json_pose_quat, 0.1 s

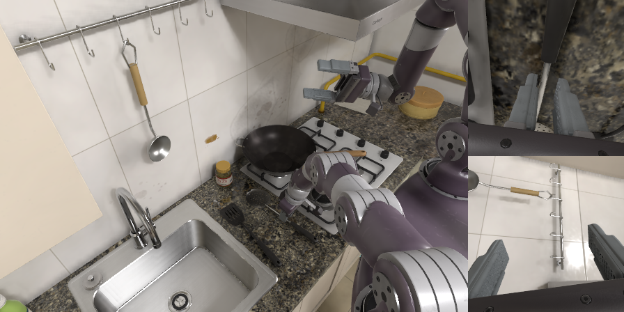R 418 -200 566, 76 62 17, -35 18 92, 94. L 439 -170 25, 20 -2 -98, 13 99 1, 22. Camera 137 466 946, 48 -57 -67, -79 -62 -4
{"right": {"position": [0.418, -0.200, 0.566], "rotation": [0.450, 0.164, 0.624, 0.617], "gripper": 0.094}, "left": {"position": [0.439, -0.170, 0.025], "rotation": [0.102, 0.067, 0.993, -0.003], "gripper": 0.022}}

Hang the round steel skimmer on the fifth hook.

{"right": {"position": [0.418, -0.200, 0.565]}, "left": {"position": [0.438, -0.169, 0.022]}}
